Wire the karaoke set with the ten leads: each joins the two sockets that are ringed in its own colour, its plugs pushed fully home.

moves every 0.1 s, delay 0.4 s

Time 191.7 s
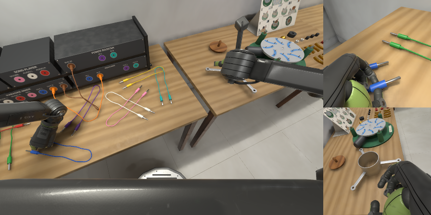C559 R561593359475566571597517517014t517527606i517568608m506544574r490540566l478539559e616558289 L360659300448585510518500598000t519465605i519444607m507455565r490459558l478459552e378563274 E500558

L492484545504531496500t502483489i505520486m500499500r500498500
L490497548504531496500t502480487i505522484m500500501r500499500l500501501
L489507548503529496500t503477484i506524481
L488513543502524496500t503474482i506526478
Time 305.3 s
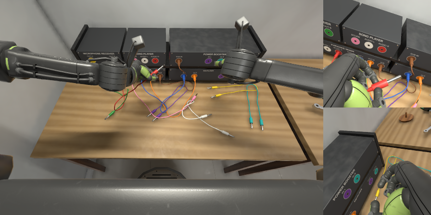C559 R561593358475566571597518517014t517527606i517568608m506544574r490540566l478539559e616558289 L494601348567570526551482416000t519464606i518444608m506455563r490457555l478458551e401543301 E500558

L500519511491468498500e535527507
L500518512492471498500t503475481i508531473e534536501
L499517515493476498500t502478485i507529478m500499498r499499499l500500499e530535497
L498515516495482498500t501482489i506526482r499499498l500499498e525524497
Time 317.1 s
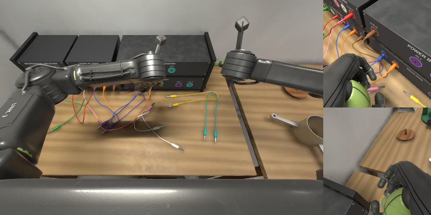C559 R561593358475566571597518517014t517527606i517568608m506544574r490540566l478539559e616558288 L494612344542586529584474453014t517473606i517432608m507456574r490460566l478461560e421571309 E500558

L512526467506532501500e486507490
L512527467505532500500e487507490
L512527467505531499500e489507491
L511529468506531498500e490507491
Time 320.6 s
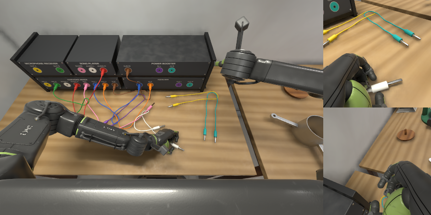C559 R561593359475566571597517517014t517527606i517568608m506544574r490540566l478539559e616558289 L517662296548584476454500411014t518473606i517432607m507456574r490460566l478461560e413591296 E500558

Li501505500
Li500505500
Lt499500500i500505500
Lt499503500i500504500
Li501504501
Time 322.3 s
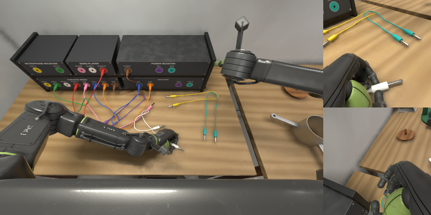C559 R561593359475566571597518517014t517527606i517568608m506544574r490540566l478539559e616558289 L517662296547585476454500411003t519469605i519445607m507456572r490460564l479461557e413591296 E500558

L499499499t501482490i504519487
L499494499t503472481i506526477m500500498r500499499l500499499
L500486499500500499500t503472480i506528475m500500497r500499498l500499498
L499475499500500498500t503474482i506527478r500499497e495485507
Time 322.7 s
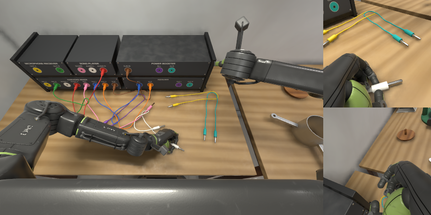C559 R561593359475566571597518517014t517527606i517568608m506544574r490540566l478539559e616558289 L517662296547585476454501411003t518468606i519445608m507456569r490460561l479461555e413591296 E500558

L498461499499500497500t502479486i505524482m500500497l500499498
L498449499498501497500t501483490i504521486m500500497r500499497l500499498
L498441499498501496500t501487492i504518489e489463512
L498437498497501495500t501484490i504521486m500499499l500499499e489458511
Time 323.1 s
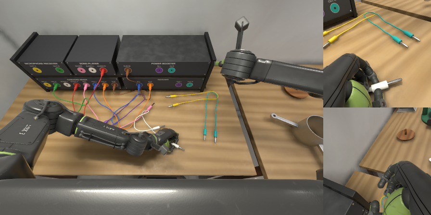C559 R561593359475566571597518517014t517527606i517568608m506544574r490540566l478539559e616558289 L517659295548584475454500411001t518466606i519445608m507456566r490459559l479460553e413590296 E500558

L498435499497500495500t502480487i505523482r499499499e489457508
L498435499497501495500t502477484i506525479r499499500e489455505
L498436498497501495500t503474481i507527476e490452503
L498436498497501495500t504472478i508529473e491451499
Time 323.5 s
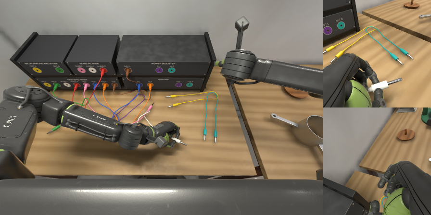C559 R561593359475566571597518517014t517527606i517568608m506544574r490540566l478539559e616558289 L517639295552581473453501412001t518466607i519444609m507456562r490458556l478458551e408577301 E500558

Re501499500 L498436498497501495500t504471477i508530471e490448495
L498436498497501495500e489445490
L498436498497501495500i508530472e490445484
L498435498498501494500e489445477
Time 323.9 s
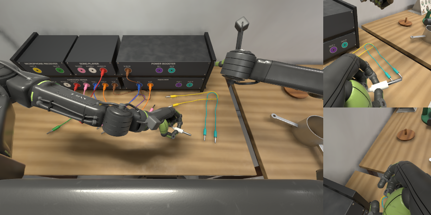C559 R561593359475566571597518517014t517527606i517568608m506544574r490540566l478539559e616558288 L516610295557576470453500412001t518466607i519445609m507455562r490457555l478458550e403558303 E500558

L498435498497501495500
L498435499497501495500t502473479i508531472
L498435499497500495500e490467470
L498435499497500495500e490487480
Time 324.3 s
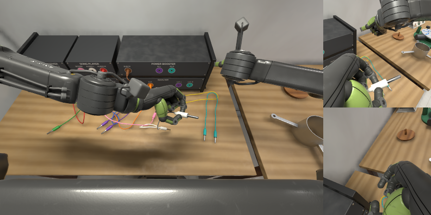C559 R561593358475566571597518517014t517527606i517568608m506544574r490540566l478539559e616558288 L516586295562571466452500412000t520465606i519444608m507455562r490457555l478458550e399535299 E500558

L497436499497501495500e492497488
L497437498497501495500e495499494
L497439497497501495500e499497497
L498447498497501496500e502496499
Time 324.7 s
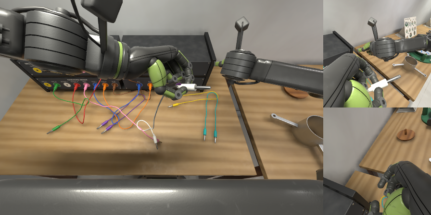C559 R561593359475566571597518517014t517527606i517568608m506544574r490540566l478539559e616558289 L515554295567564463452500412000t520464606i518444608m507455562r490457555l478458550e395514286 E500558

L499462498497501497500e503496500
L500477498
L500489498
L499498499500500499500
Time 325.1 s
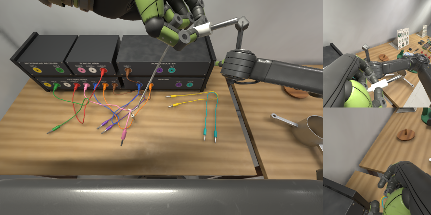C559 R561593359475566571597517517014t517527606i517568608m506544574r490540566l478539559e616558289 L514526295572558460451501413000t519464606i518444608m507455562r490457555l478458550e393512282 E500558

L499500499
hold
hold
hold
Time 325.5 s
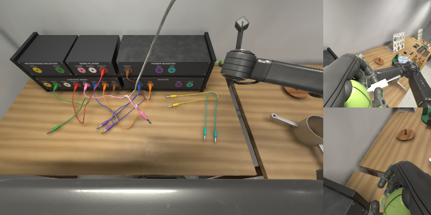C559 R561593359475566571597517517014t517527606i517568608m506544574r490540566l478539559e616558289 L514514294573555458450500413000t519464606i518444608m507455562r490457555l478458550e394510282 E500558

hold
hold
hold
Li508531471
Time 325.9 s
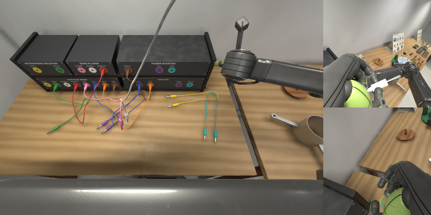C559 R561593359475566571597517517014t517527606i517568608m506544574r490540566l478539559e616558289 L514514294573554458450500413000t519464606i518444608m507455562r490457555l478458550e393511281 E500558

hold
hold
hold
hold
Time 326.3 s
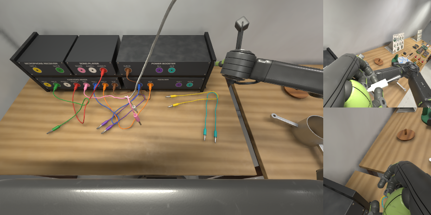C559 R561593359475566571597517517014t517527606i517568608m506544574r490540566l478539559e616558289 L514514294573554458450500413000t519464606i518444608m507455562r490457555l478458550e393511281 E500558

hold
hold
hold
hold
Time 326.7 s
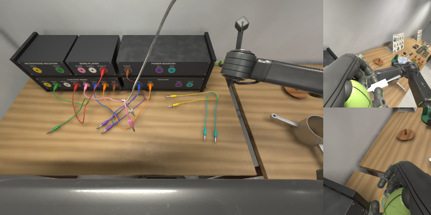C559 R561593359475566571597517517014t517527606i517568608m506544574r490540566l478539559e616558289 L514514294573554458450500413000t519464606i519444608m507455562r490457555l478458550e393511281 E500558

hold
Lt501474480i508531470
hold
hold
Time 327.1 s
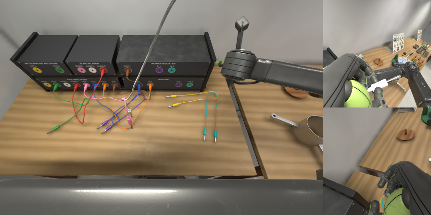C559 R561593359475566571597517517014t517527606i517568608m506544574r490540566l478539559e616558289 L514514294573554458450500413000t519464606i519444608m507455562r490457555l478458550e393511281 E500558

hold
hold
hold
hold
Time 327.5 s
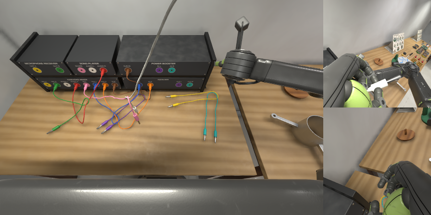C559 R561593359475566571597517517014t517527606i517568608m506544574r490540566l478539559e616558289 L514514294573554458450500413000t519464606i519444608m507455562r490457555l478458550e393511281 E500558

hold
hold
hold
hold
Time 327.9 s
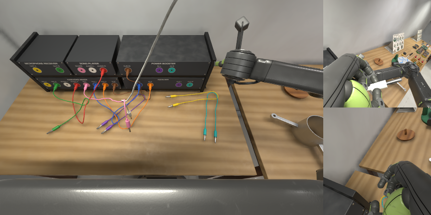C559 R561593359475566571597517517014t517527606i517568608m506544574r490540566l478539559e616558289 L514514294573554458450500413000t516464605i519444607m507455562r490457555l478458550e393511281 E500558

hold
hold
Lt505474481i508531472
hold
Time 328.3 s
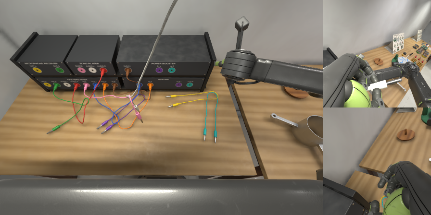C559 R561593359475566571597517517014t517527606i517568608m506544574r490540566l478539559e616558289 L514514294573554458450500413000t516464605i519444607m507455562r490457555l478458550e393511281 E500558

hold
hold
hold
hold
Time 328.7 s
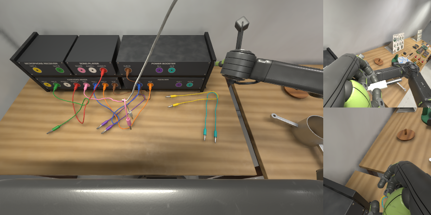C559 R561593359475566571597517517014t517527606i517568608m506544574r490540566l478539559e616558289 L514514294573554458450500413000t516464605i519444607m507455562r490457555l478458550e393511281 E500558

hold
hold
hold
hold
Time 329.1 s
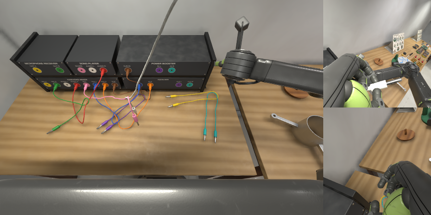C559 R561593359475566571597517517014t517527606i517568608m506544574r490540566l478539559e616558289 L514514294573554458450500413000t516464606i519444607m507455562r490457555l478458550e393511281 E500558

hold
hold
hold
hold
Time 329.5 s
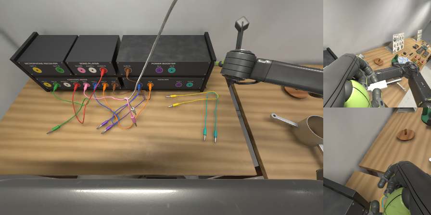C559 R561593359475566571597517517014t517527606i517568608m506544574r490540566l478539559e616558289 L514514294573554458450500413000t516464606i519444607m507455562r490457555l478458550e393511281 E500558

hold
hold
hold
hold
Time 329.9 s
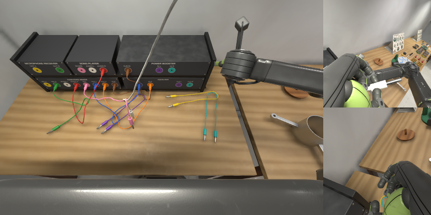C559 R561593359475566571597517517014t517527606i517568608m506544574r490540566l478539559e616558289 L514514294573554458450500413000t516464606i519444607m507455562r490457555l478458550e393511281 E500558

hold
Lt506474481i508531473
hold
hold
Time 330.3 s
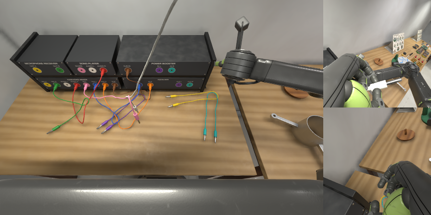C559 R561593359475566571597517517014t517527606i517568608m506544574r490540566l478539559e616558289 L514514294573554458450500413000t516464606i519444607m507455562r490457555l478458550e393511281 E500558

hold
hold
hold
hold
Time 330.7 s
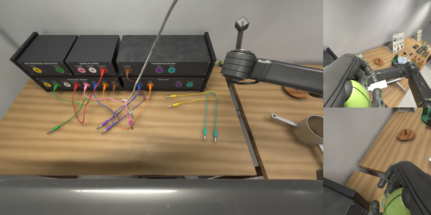C559 R561593359475566571597517517014t517527606i517568608m506544574r490540566l478539559e616558289 L514514294573554458450500413000t517464606i519444607m507455562r490457555l478458550e393511281 E500558

hold
hold
hold
hold
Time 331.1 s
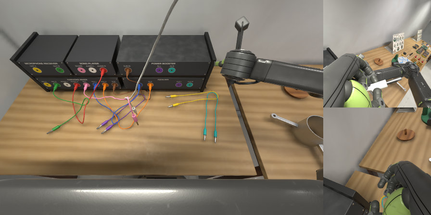C559 R561593359475566571597517517014t517527606i517568608m506544574r490540566l478539559e616558289 L514514294573554458450500413000t517464606i519444607m507455562r490457555l478458550e393511281 E500558

hold
hold
hold
hold
